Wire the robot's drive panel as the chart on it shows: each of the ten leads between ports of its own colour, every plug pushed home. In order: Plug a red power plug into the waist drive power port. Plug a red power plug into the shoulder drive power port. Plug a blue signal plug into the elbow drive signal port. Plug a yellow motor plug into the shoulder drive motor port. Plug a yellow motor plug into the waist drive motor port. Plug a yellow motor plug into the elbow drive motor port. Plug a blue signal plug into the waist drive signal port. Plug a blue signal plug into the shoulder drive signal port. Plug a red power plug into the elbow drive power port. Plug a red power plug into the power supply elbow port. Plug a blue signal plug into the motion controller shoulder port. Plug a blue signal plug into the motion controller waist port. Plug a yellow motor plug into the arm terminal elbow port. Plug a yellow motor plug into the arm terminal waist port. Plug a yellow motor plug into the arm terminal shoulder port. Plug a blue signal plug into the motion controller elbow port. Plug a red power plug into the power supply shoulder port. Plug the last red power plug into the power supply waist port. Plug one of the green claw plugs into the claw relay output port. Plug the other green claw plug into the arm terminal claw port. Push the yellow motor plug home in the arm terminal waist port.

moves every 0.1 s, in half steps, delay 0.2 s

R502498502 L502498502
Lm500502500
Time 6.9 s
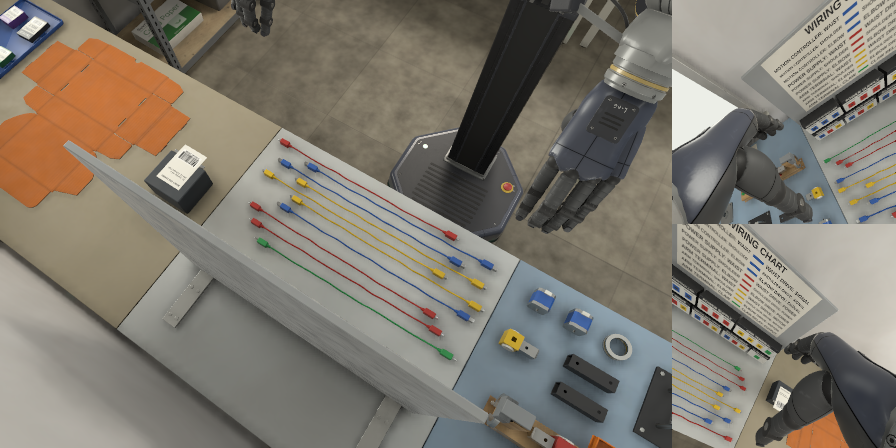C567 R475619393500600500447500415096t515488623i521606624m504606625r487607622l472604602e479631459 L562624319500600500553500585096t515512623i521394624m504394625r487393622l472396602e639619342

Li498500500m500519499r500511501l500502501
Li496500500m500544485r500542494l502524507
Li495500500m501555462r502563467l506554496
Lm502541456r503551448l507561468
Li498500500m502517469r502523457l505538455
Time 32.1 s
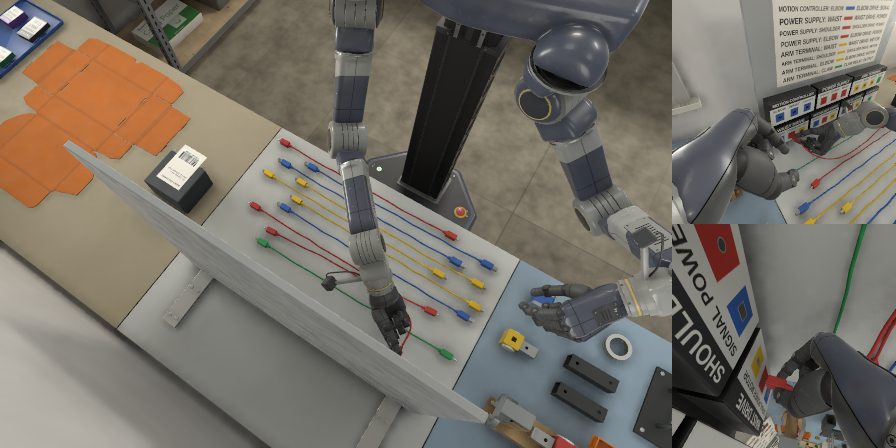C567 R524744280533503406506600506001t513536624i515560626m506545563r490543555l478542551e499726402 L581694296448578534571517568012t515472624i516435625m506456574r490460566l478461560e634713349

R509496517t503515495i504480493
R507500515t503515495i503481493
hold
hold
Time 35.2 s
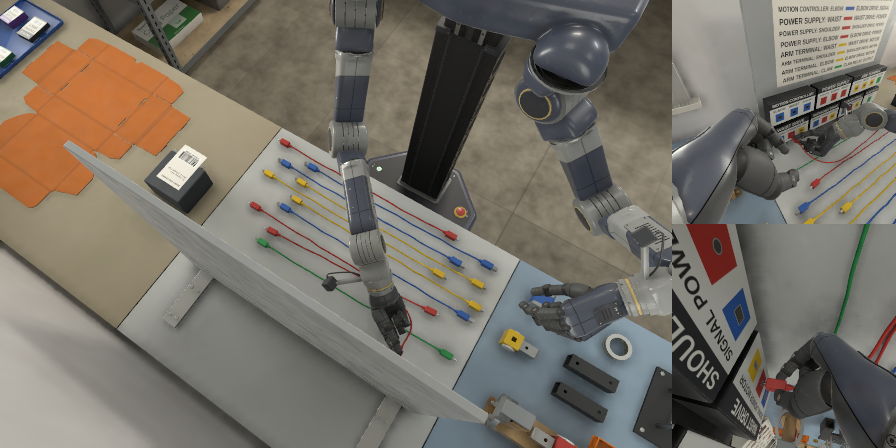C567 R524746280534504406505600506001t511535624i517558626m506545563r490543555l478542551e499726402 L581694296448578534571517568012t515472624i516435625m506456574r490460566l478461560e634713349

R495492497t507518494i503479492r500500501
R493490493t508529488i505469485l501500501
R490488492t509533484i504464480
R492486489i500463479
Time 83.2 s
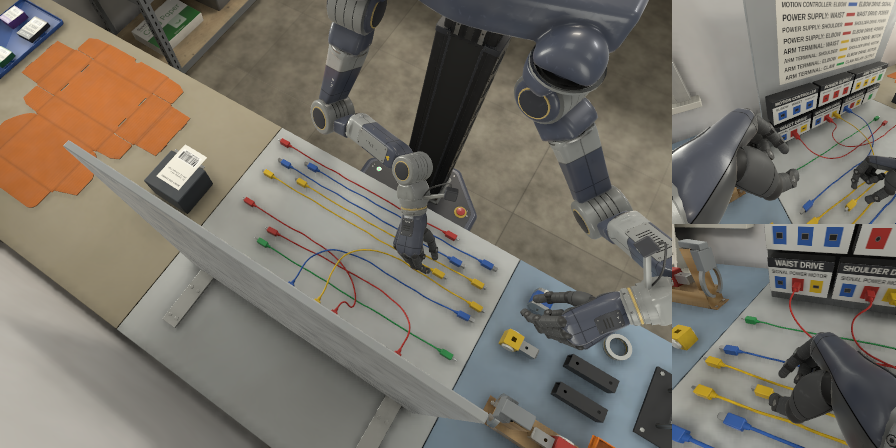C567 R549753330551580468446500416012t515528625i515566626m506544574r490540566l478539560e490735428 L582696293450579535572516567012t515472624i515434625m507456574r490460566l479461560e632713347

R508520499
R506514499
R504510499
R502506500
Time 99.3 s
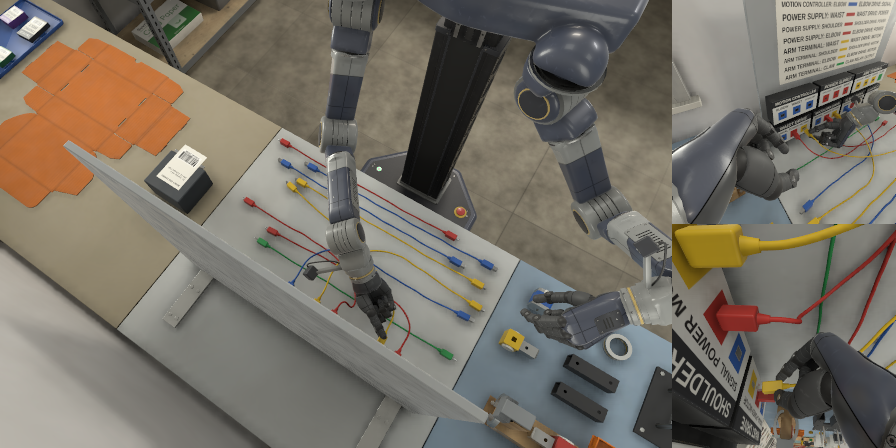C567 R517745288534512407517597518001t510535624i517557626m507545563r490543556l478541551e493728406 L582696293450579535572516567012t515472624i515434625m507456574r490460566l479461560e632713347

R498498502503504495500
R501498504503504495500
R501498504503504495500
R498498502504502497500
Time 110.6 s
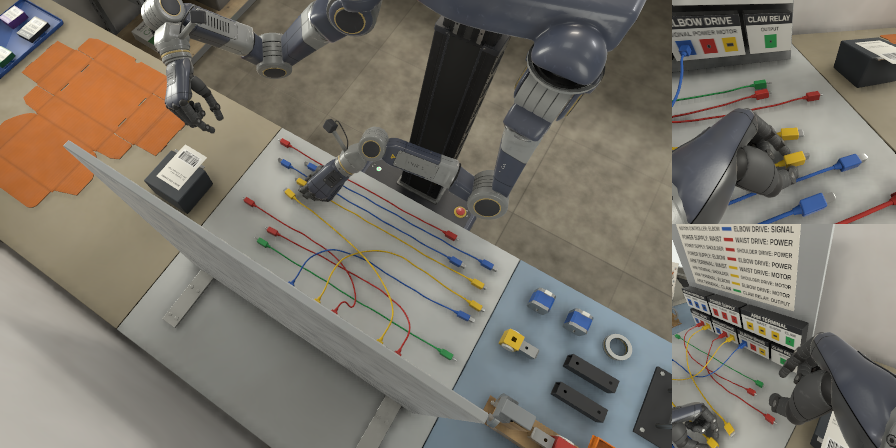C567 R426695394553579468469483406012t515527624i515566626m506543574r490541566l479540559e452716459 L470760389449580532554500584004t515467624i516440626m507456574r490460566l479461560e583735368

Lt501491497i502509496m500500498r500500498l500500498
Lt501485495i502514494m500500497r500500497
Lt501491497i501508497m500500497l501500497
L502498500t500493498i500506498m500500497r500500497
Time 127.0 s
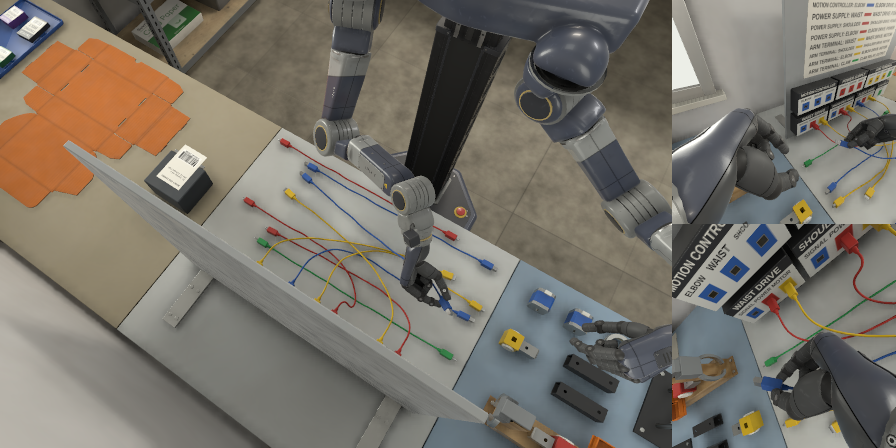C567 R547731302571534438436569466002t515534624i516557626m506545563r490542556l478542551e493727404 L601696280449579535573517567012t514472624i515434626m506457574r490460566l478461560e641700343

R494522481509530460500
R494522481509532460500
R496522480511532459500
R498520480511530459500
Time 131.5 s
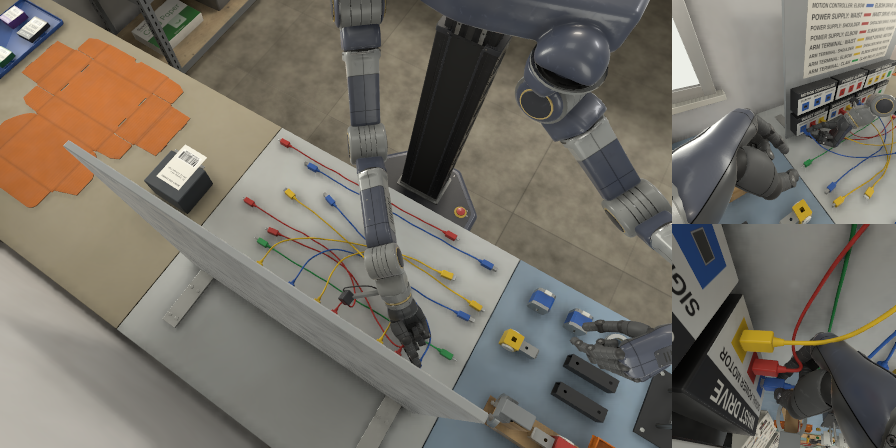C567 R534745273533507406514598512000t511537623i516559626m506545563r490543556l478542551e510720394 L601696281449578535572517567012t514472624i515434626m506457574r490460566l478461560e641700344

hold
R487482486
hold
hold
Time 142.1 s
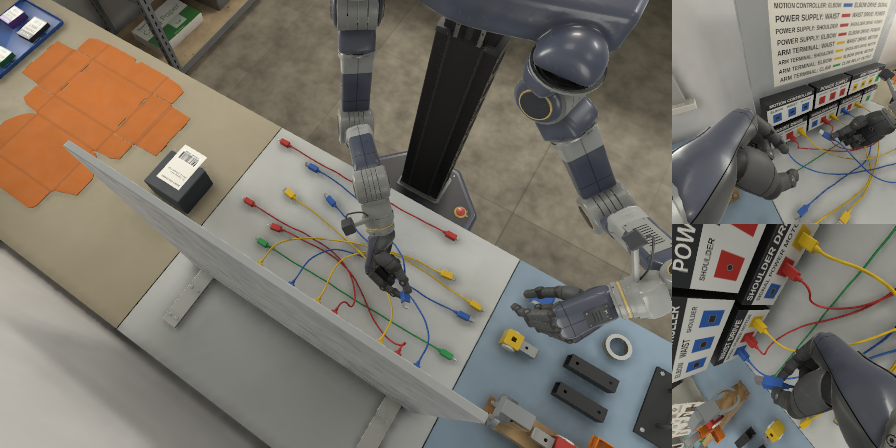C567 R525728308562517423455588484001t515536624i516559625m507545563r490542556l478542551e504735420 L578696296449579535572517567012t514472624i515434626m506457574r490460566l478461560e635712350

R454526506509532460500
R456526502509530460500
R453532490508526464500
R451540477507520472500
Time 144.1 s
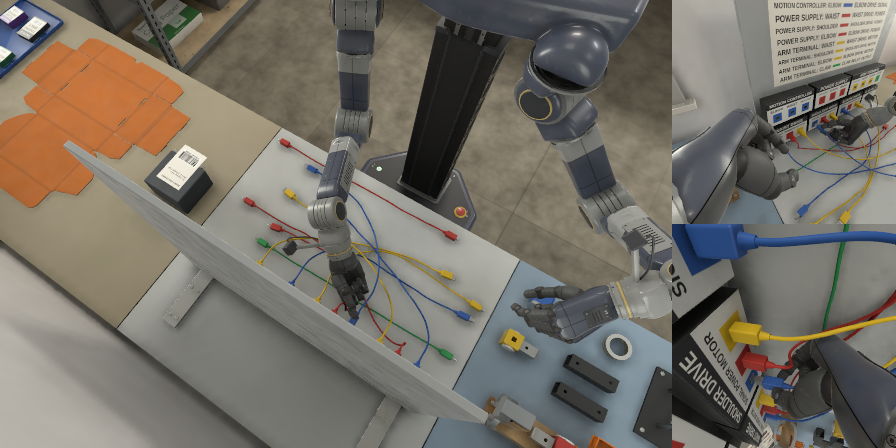C567 R502745299533503406503600504001t515536624i516559625m507545563r490543556l478542551e503734419 L578696296449579535572517567012t514472624i515434626m506457574r490460566l478461560e635712350

R495500497502498498500
R495498497
R495498497
R498498498
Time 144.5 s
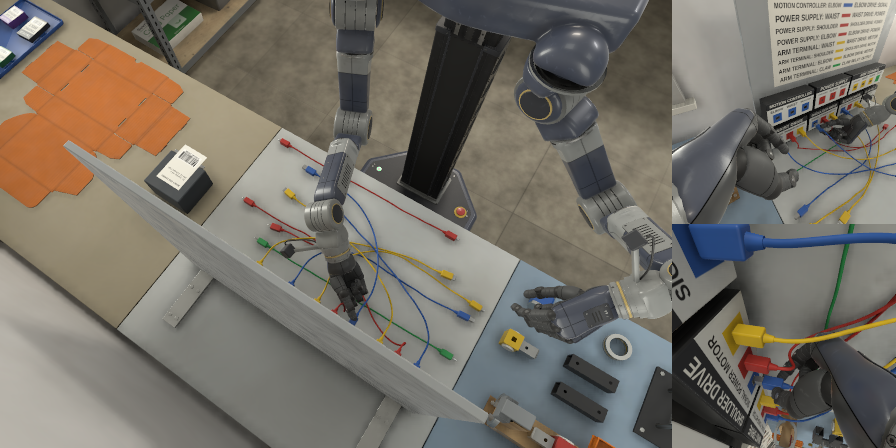C567 R501745298535504406504600505001t515536624i516559625m507545563r490543556l478542551e502734417 L578696296449579535572517567012t514472624i515434626m506457574r490460566l478461560e635712350

R498496498
hold
hold
hold
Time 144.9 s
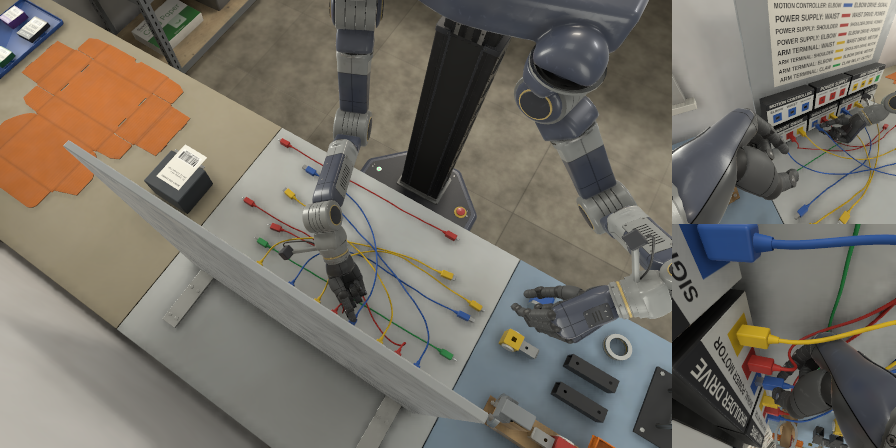C567 R501745297535504406504600506001t514536624i516560625m507545563r490543556l478542551e502733417 L578696296449579535572517567012t514472624i515434626m506457574r490460566l478461560e635712350

hold
hold
hold
hold
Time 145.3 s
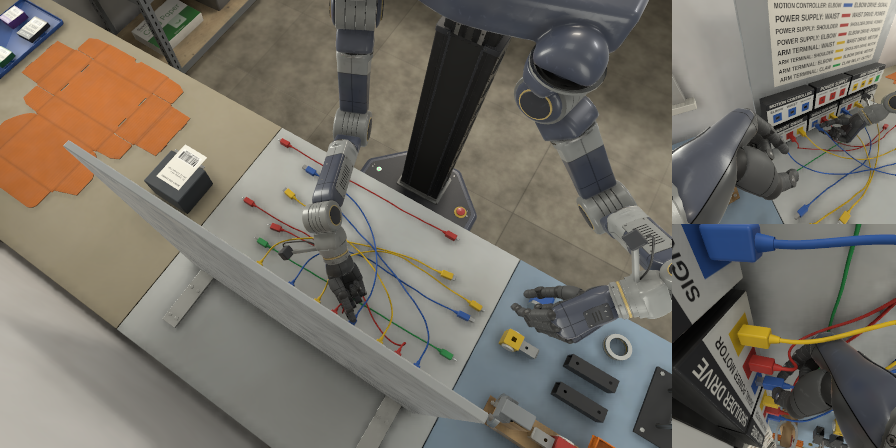C567 R501745297535504406504600506001t514536624i516560625m507545563r490543556l478542551e502733417 L578696296449579535573517567012t514472624i515434626m506457574r490460566l478461560e635712350

hold
hold
R495496497t503519493i504480492
R493494493t504529487i505471486m500500501
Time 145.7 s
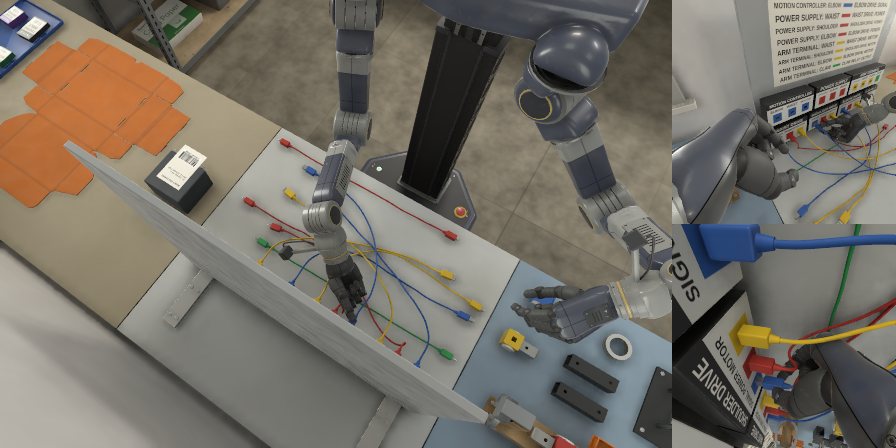C567 R501745297535504406504600506001t514536624i516560625m507545563r490543556l478542551e502733417 L578696296449579535573517567012t514472624i515434626m506457574r490460566l478461560e635712350

R492492491t505531485i505468484
R490490490t505531485i503468483
R490488488i505467483m500500499
R490488488
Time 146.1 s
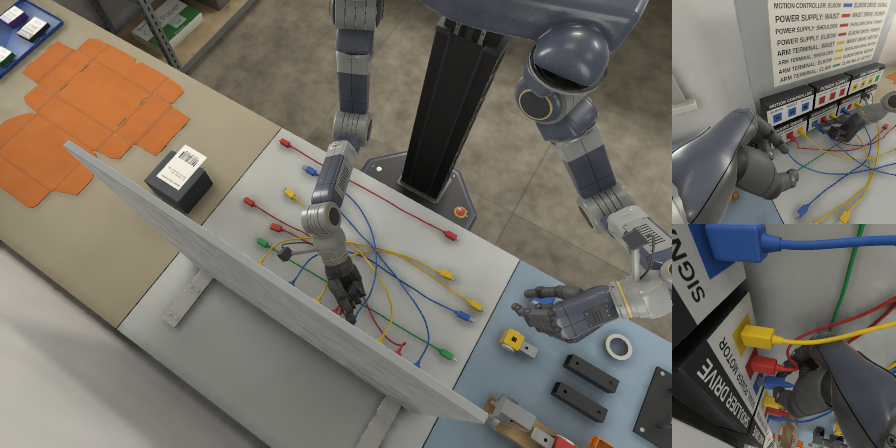C567 R500745296535504406504600506000t513538623i516560625m507545563r490543556l478542551e502733415 L578696296449579535572517567012t514472624i515434626m506457574r490460566l478461560e635712350

R487488486
R487486482
R484484481
R484484481
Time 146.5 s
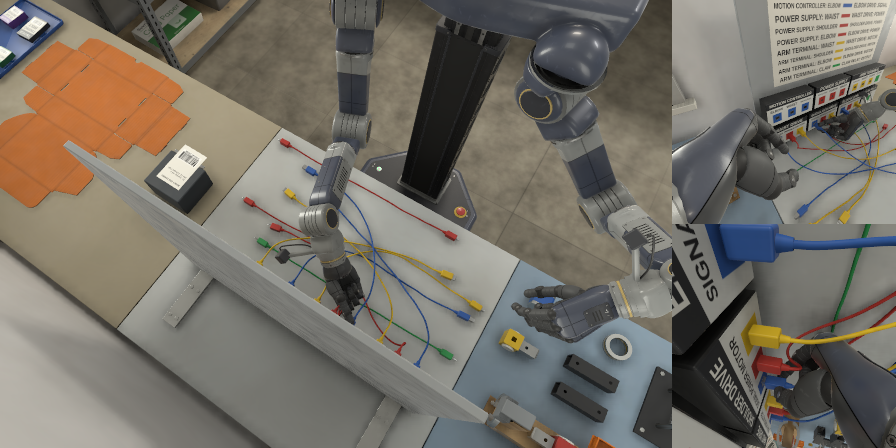C567 R499745295536505407504600507000t512538623i516560625m507545562r490543556l478542551e501732413 L578695296449579535572517567012t514472624i515434626m506457574r490460566l478461560e635712350

hold
R487486486
hold
hold
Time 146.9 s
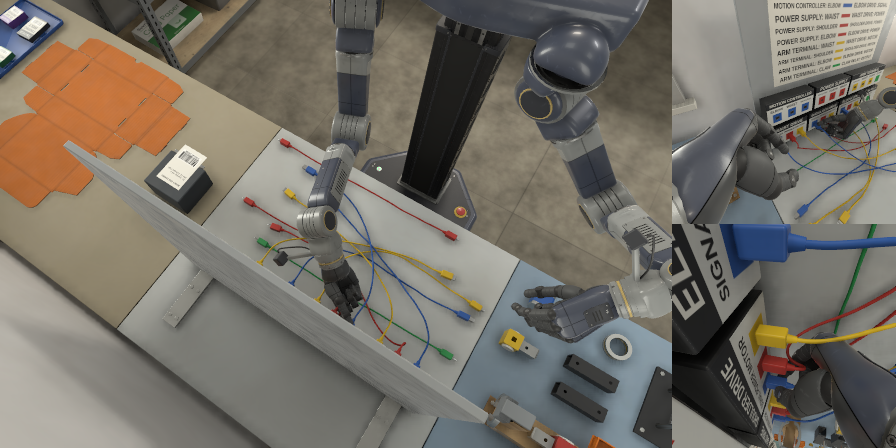C567 R499744294536505407504600507000t512539623i515561625m507545562r490543556l478542551e501732412 L578695296449579535572517567012t514472624i515434626m506457574r490460566l478461560e635712350

R494492491
R497498496
R500502500t506521491i505474489m500500502r500499502l500499501
R500502500t504504498i502491497m499499507r501497504l501499503
R500502500t503492501i500504500m499499510r500498508l501498507
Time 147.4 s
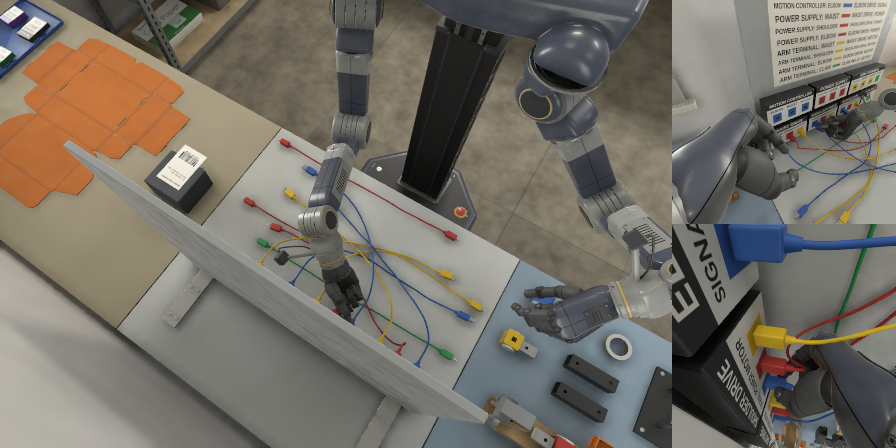C567 R499745295535504406504600506000t512538623i516560625m507545563r490543557l478542551e502732413 L578696296449579535573517567012t514472624i515434626m506457574r490460566l478461560e635712349

Rt503490501i500506500r500499507l501499504
R498498502t503491501i499507500m500500505
R498496511t501495500i499505500r500500502l500500502
R495488527t500499500i499504500
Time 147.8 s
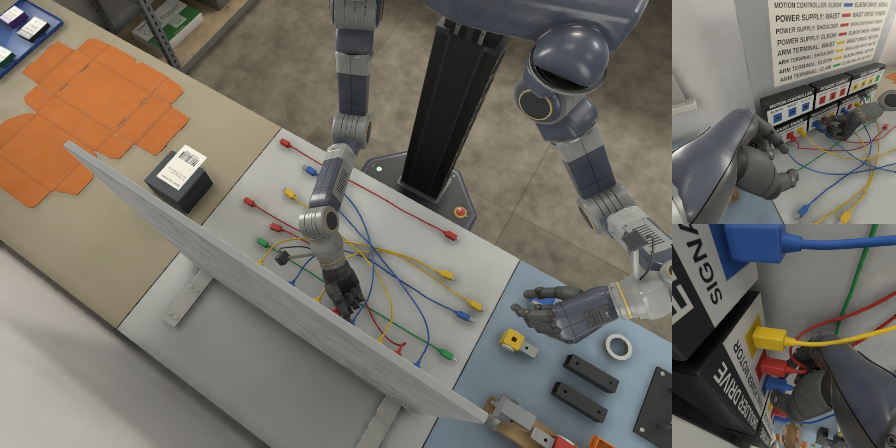C567 R499745294535504406504600505011t515528624i516565625m506544573r490540565l479540556e502732414 L578696295449579535573517567012t514472624i515434626m506457574r490460566l478461560e635712350

R492478544t499501500i499501500m500500501r500500501
R490466565500498502500l500500501
R491460583499494506500i500498500
R506464586495486517500i500497500
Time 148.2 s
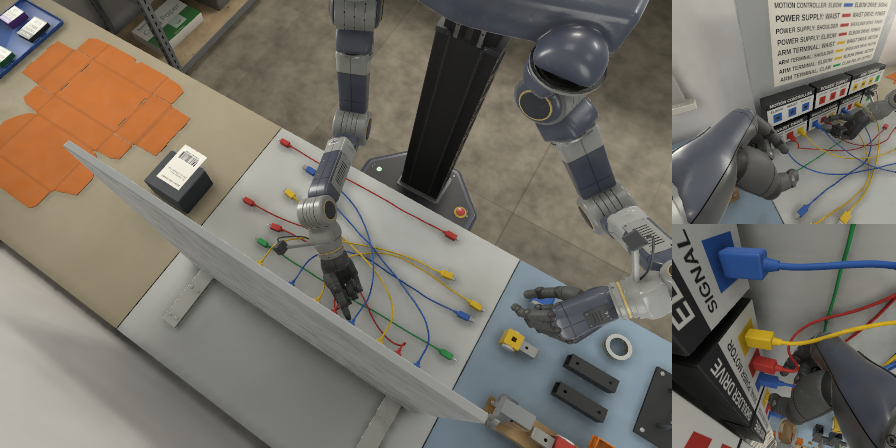C567 R497740306536504407503600506014t515528624i514569625m506543574r490540566l478540559e502735420 L578696295449579535572517567012t514472624i515434626m506457574r490460566l478461560e635712350

R523478579491478528500i500496500
R536494561490472536500i500498500l501499501
R545506543491470540500
R547512534489470539500
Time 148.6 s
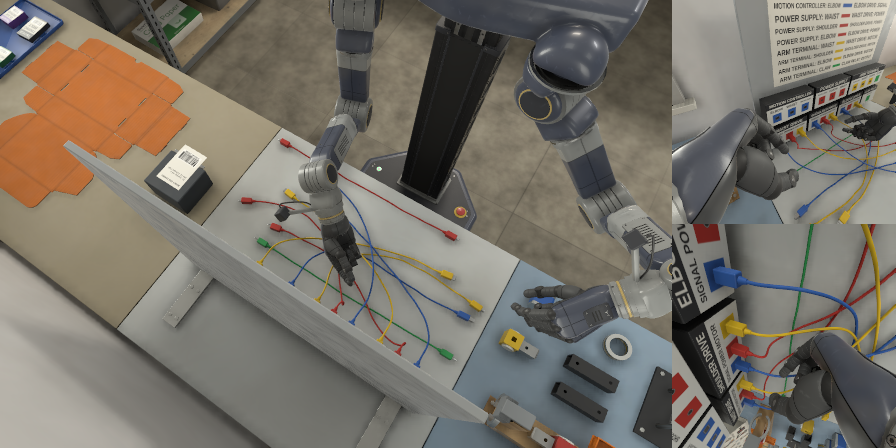C567 R502736320548508412483599499012t515528624i515566625m506543574r490540566l479539559e503738433 L578695296449579535573517567012t514472624i515434626m506457574r490460566l478461560e635712350

R547510534489470539500
R547506536489470539500
R547502536491470538500
R547500534491470540500
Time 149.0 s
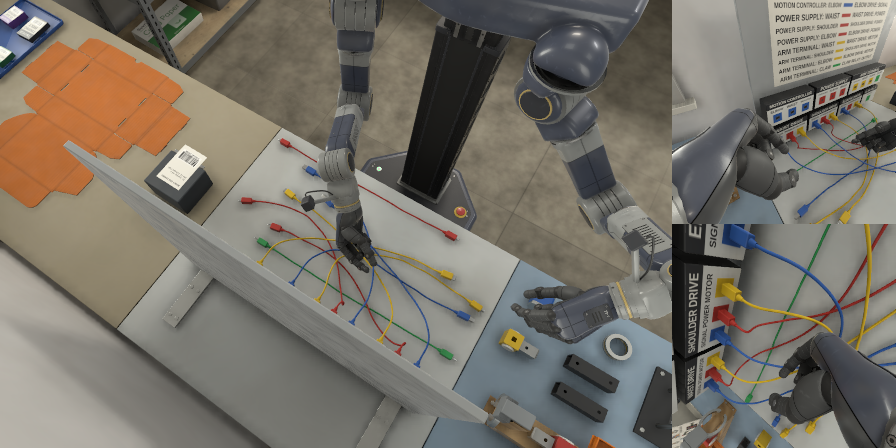C567 R513739328563518424456589485012t515528624i515566625m506543574r490540566l479539560e504738442 L578696296449579535573517567012t514472624i515434626m506457574r490460566l478461560e635712350

R547498532489470541500
R549496534489470539500
R545494532490474534500
R528496521494484521500
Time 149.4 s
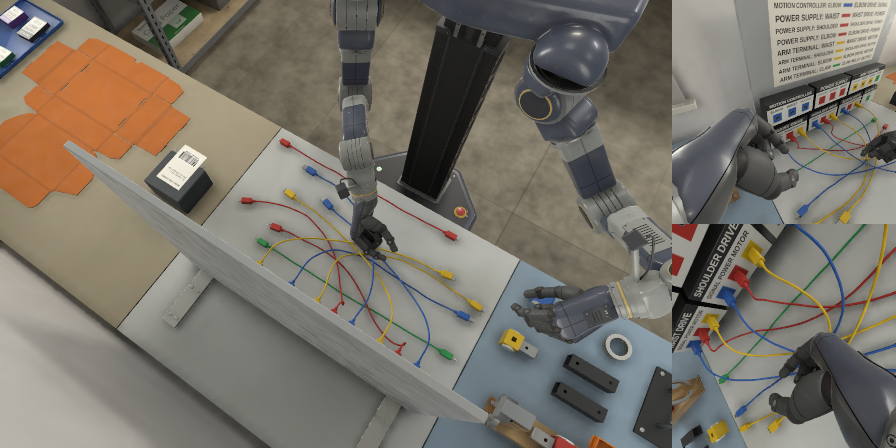C567 R524739336571534438437570466012t515528624i515566625m506543574r490540566l479539560e504738448 L578696296449579535573517567012t514472624i515434626m506457574r490460566l478461560e635712350

hold
hold
hold
hold
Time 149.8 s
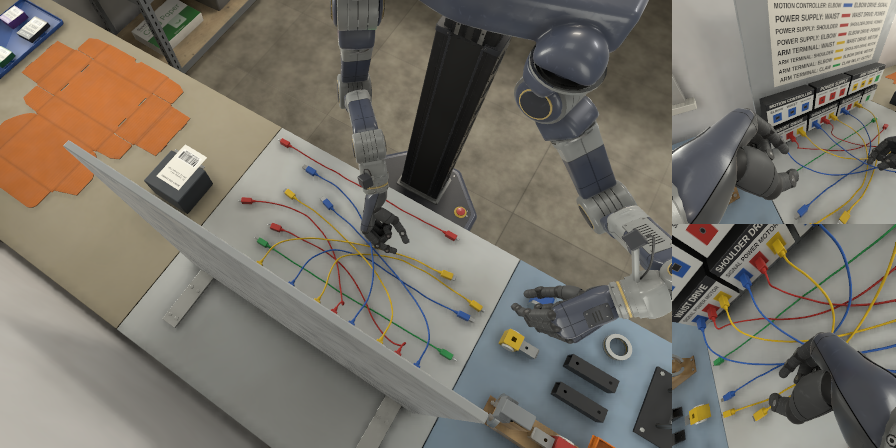C567 R528739338572539442433562459012t515528624i515566625m506543574r490540566l479539560e503738449 L578696296449579535573517567012t514472624i515434626m506457574r490460566l478461560e635712350

hold
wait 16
Re510500498
Re514500499
R498500502e529500501
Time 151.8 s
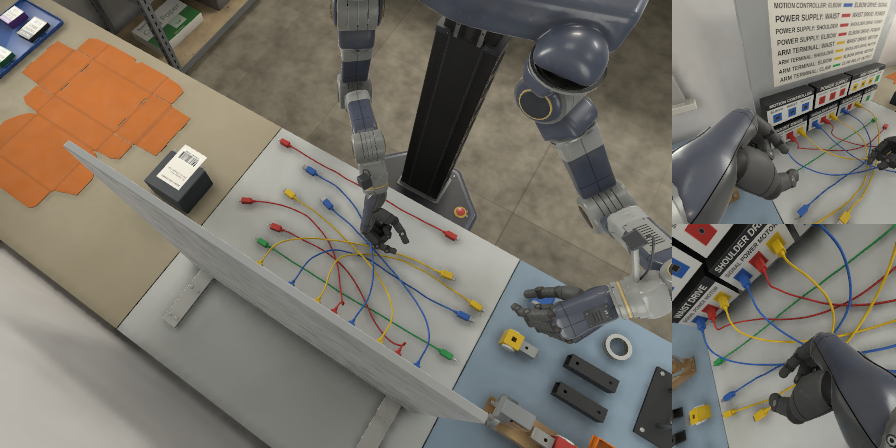C567 R528739338572539442433563459012t515528624i515566625m506543574r490540566l479539560e504738449 L578696296449579535573517567012t514472624i515434626m506457574r490460566l478461560e635712350

Re557498502
Re593492499
Re626486491
Re653476480
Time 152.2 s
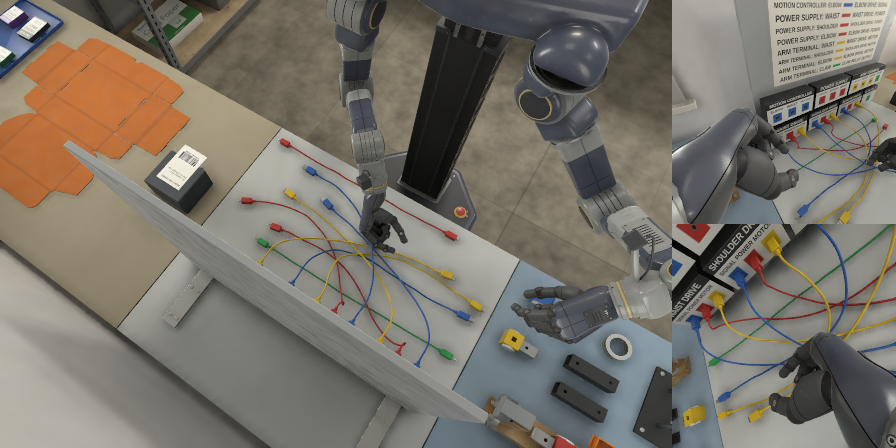C567 R527742340571541443433563461012t515528624i515566625m506543574r490540566l479539560e507738452 L578696296449579535573517567012t514472624i515434626m506457574r490460566l478461560e635712350

Re664466465
Re652458455
Re597468464
hold
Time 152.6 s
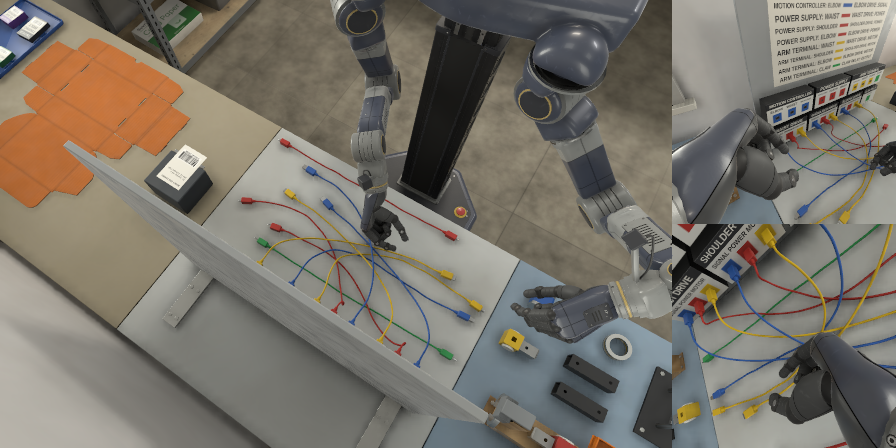C567 R528740339572539443434563460012t515528624i515566625m506543574r490540566l479539560e532733449 L578696296449579535573517567012t514472624i515434626m506457574r490460566l478461560e635712350

hold
hold
R498500502500500500500
R507498505499496506500
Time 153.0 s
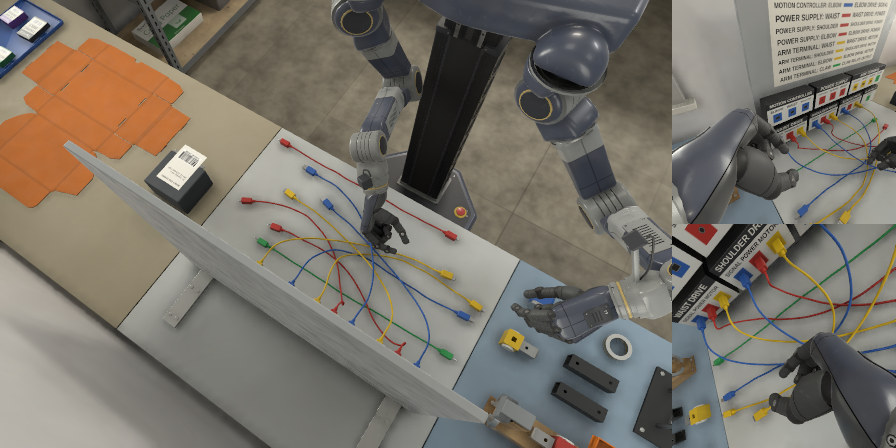C567 R528739338572539442433563459012t515528624i515566625m506543574r490540566l479539560e535732448 L578696296449579535573517567012t514472624i515434626m506457574r490460566l478461560e635712349

R526496520494484521500
R542494531490474532500
R549492536491472538500
R549492536491472540500
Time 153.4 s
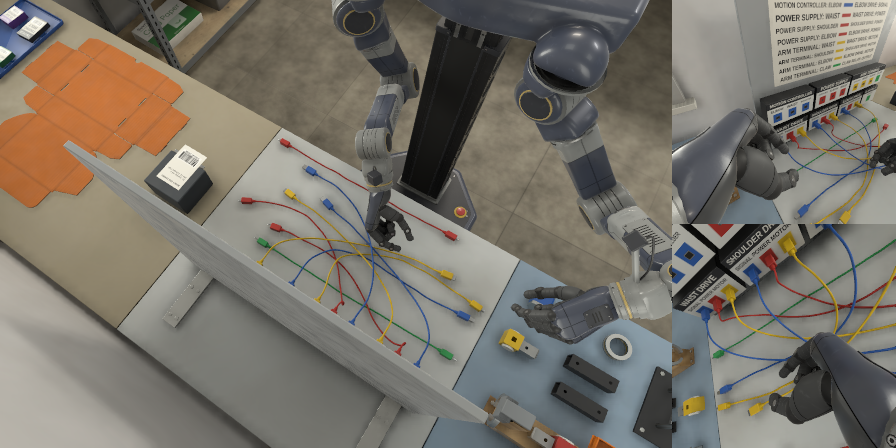C567 R533739342572547449430551449012t515528624i515566625m506543574r490540566l479539560e533732453 L578696295449579535573517567012t514472624i515434626m506457574r490460566l478461560e635712350

R551492535489470539500
R551494533489470539500
R551494535491470538500
R551500535491470538500
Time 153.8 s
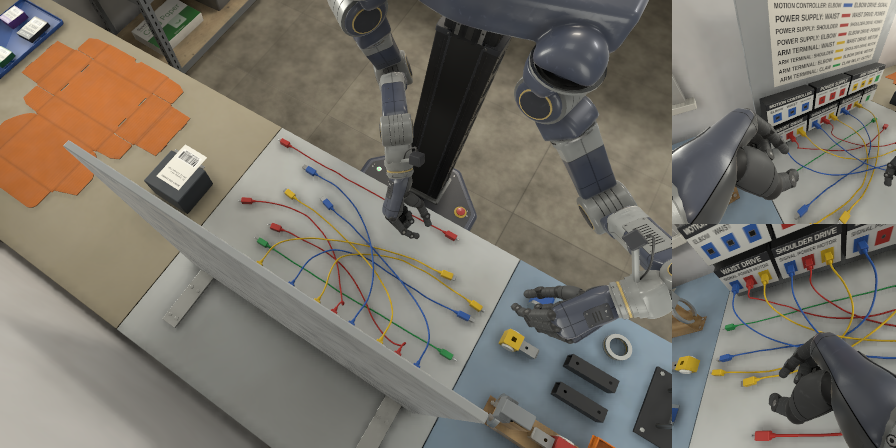C567 R544738350564565460432524431012t515528624i515566625m506543574r490540566l479539560e529732461 L578696296449579535573517567012t514472624i515434626m506457574r490460566l478461560e635712349

R548516530490474534500
R543532523493478528500
R529544515495486517500
R518544507498494509500
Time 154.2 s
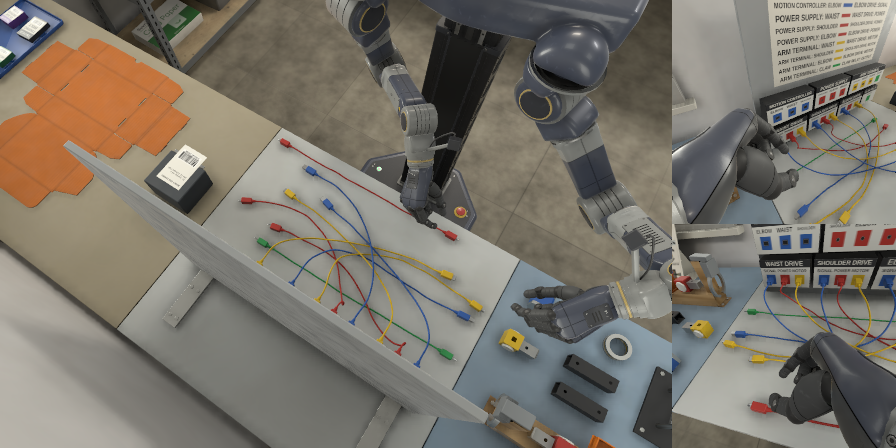C567 R554742356553578467444503417012t515528624i515566625m506543574r490540566l479539560e524732466 L578696296449579535573517567012t514472624i515434626m506457574r490460566l478461560e635712349

R507524505
hold
hold
R500500502
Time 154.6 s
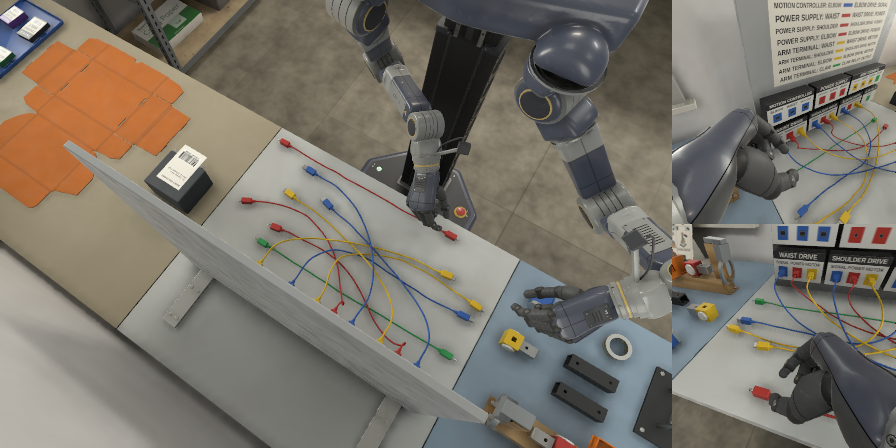C567 R557748357551580468446500416012t515528624i515566625m506543574r490540566l479539560e524732469 L578696296449579535573517567012t514472624i515434626m506457574r490460566l478461560e635712349

R502504500
R508520497
R515532493
R515536491
R513532494
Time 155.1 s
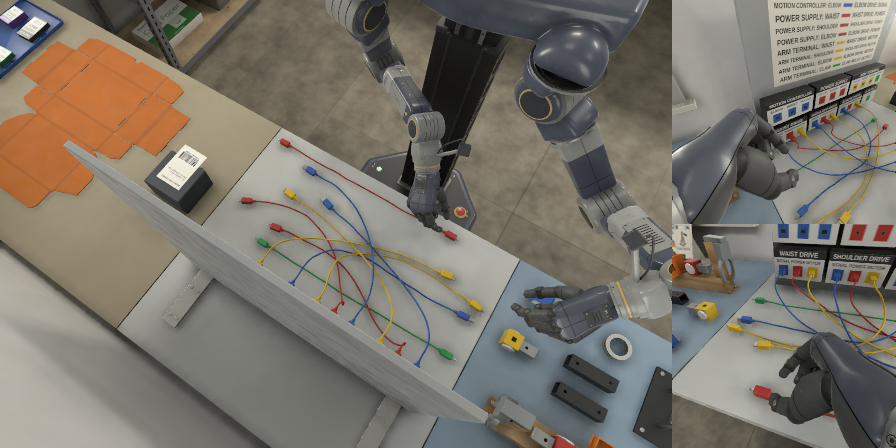C567 R559752356551580468446500416012t515528624i515566625m506543574r490540566l479539560e524732468 L578696296449579535573517567012t514472624i515434626m506457574r490460566l478461560e635712349

R511524496
R509518496
R506514497
R504510499
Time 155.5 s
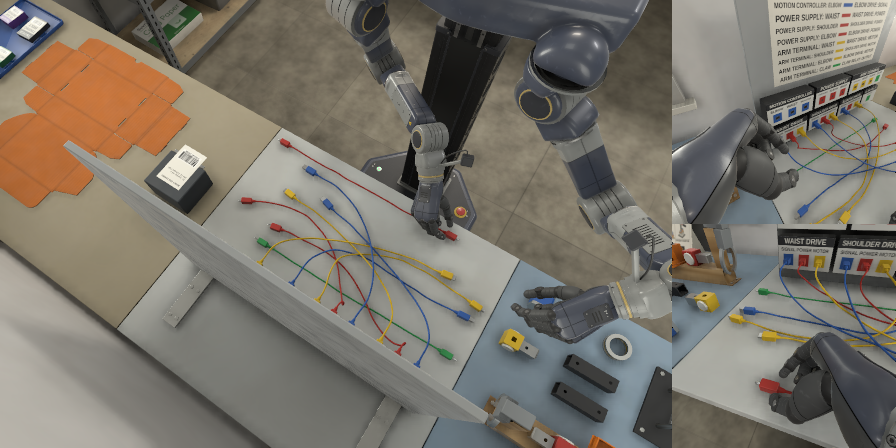C567 R561758354551580468446500416012t515528624i515566625m506543574r490540566l479539560e524732467 L578696296449579535572517567012t514472624i515434626m506457574r490460566l478461560e635712349

R502504502
hold
hold
Rt500505500i500495500
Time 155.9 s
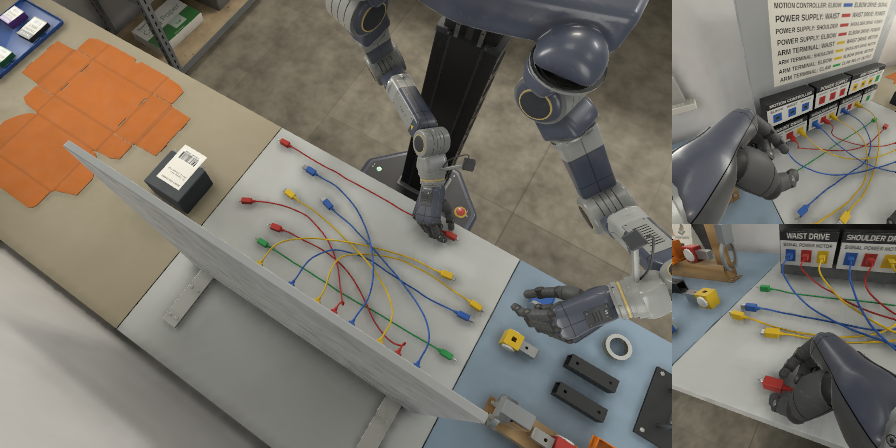C567 R562760354551580468446500416012t515528624i515566625m506543574r490540566l479539560e525732467 L578696296449579535573517567012t514472624i515434626m506457574r490460566l478461560e635712349

hold
Ri501495500
Rt500504500i501494500
Rt500504500i501495500
Rt500502500i500498500
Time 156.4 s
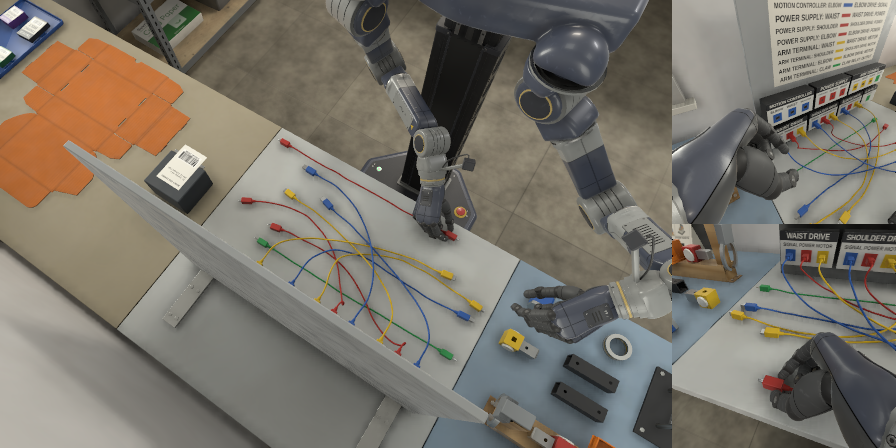C567 R562760354551580468446500416005t515532624i516561626m506543574r490540566l479539560e525732467 L578696296449579535573517567012t514472624i515434626m506457574r490460566l478461560e635712349

Rt501505498i501494498m500500499
Rt501512496i502488495m500500497r500500497l500500498
Rt502517494i503483493
Rm500500497r500500497l501500497
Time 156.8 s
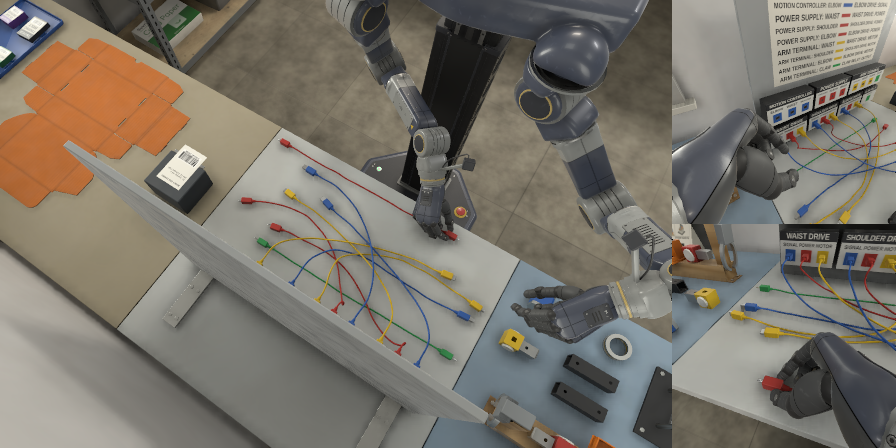C567 R562760354551580468446500416003t515533624i516559626m506544574r490540566l479539560e525732467 L578696296449579535573517567012t514472624i515434626m506457574r490460566l478461560e635712349

Rt501517494m500500497r500500497l501501497
R500492502m500500497r500500497
R500482502t502517494m500500497r500500497l500500498
R498470502i502484494m500500497r500500497l500500498
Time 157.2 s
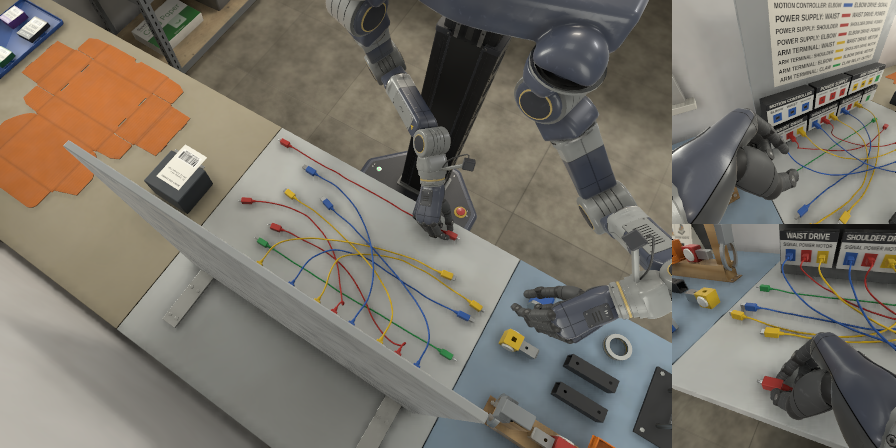C567 R562759354551580468446500416001t515534624i517558625m506544569r490540561l479540555e525732467 L578696296449579535572517567012t514472624i515434626m506457574r490460566l478461560e635712349

R498466502
R500478502m500500497r500501497l500501498
hold
Rm500500497l500501498
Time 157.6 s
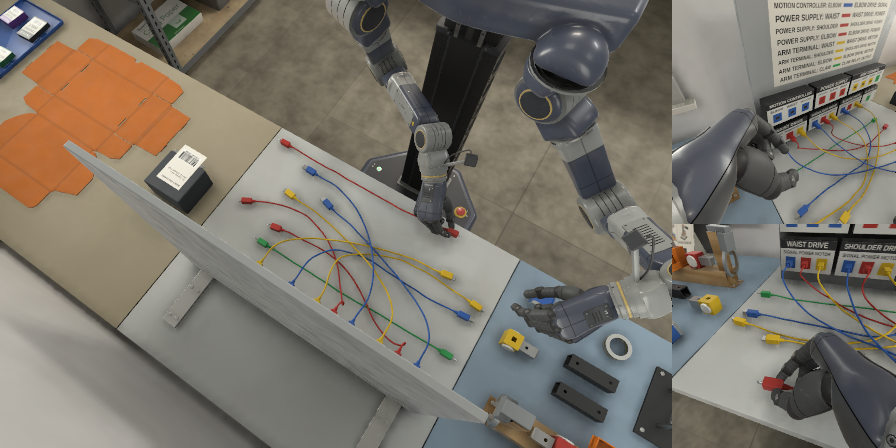C567 R562754354551580467446500416001t515535624i516558625m506544567r490540559l479540553e526732466 L578696296449579535573517567012t514472624i515434626m506457574r490460566l478461560e635712349

hold
Rm500501498r499501499l500501499e484506493
Re457518477
R498500502e437524465
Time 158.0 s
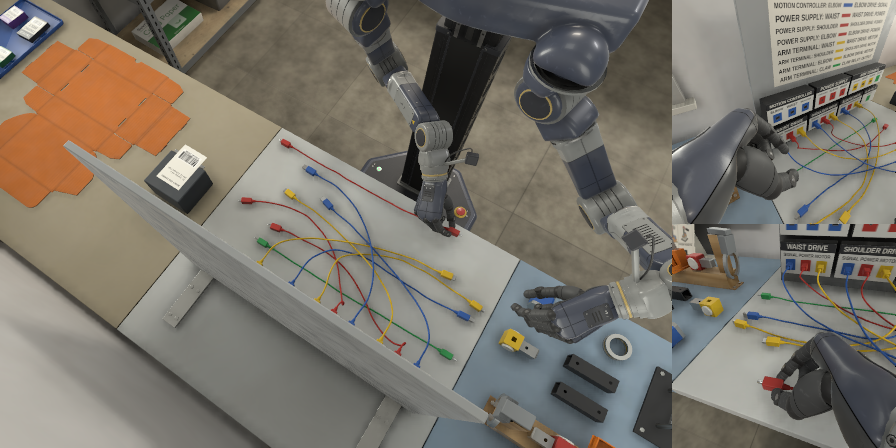C567 R562753354551580468446500416001t515535624i516558625m506544563r490541557l478541551e524733465 L578696296449579535573517567012t514472624i515434626m506457574r490460566l478461560e635712349

R498500502500498500500t503516495r500502499e429522458
Re433516456
Re443512458
Re455508464
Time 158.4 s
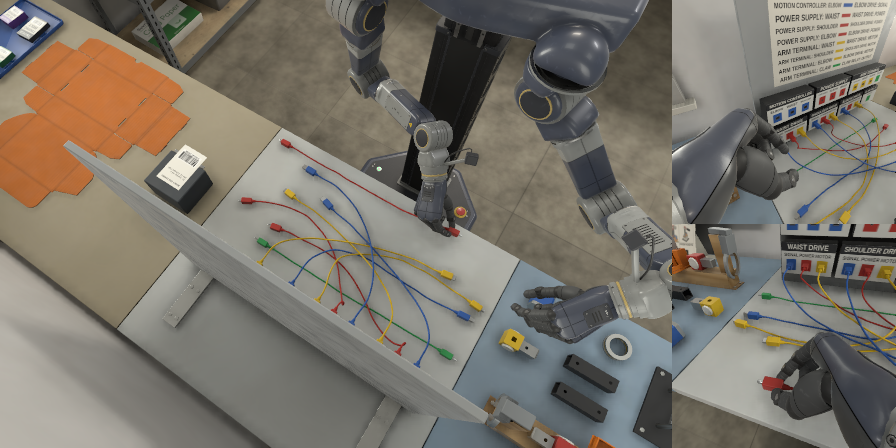C567 R562753354551580468447500415002t515535624i516558625m506545563r490543556l478542551e510737457 L578696296449579535573517567012t514472624i515434626m506457574r490460566l478461560e635712350

hold
Re480502481
hold
hold
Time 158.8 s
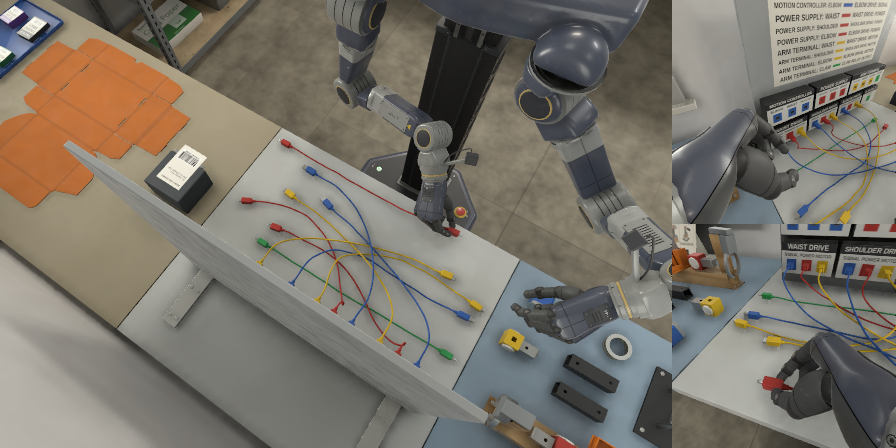C567 R562754354551580468447500415002t515535624i516558625m506545563r490543556l478542551e503738452 L578696296449579535572517567012t514472624i515434626m506457574r490460566l478461560e635712350

Re490500490
hold
R503498504500500500500
hold
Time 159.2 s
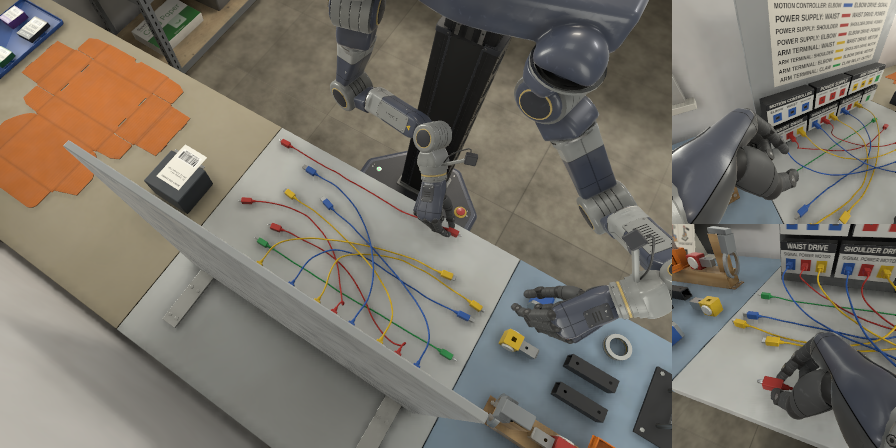C567 R562753354551580468447500415002t515535624i516558625m506545563r490543556l478542551e501738450 L578696296449579535572517567012t514472624i515434626m506457574r490460566l478461560e635712350

hold
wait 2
Re493500493
hold
Rt503516494
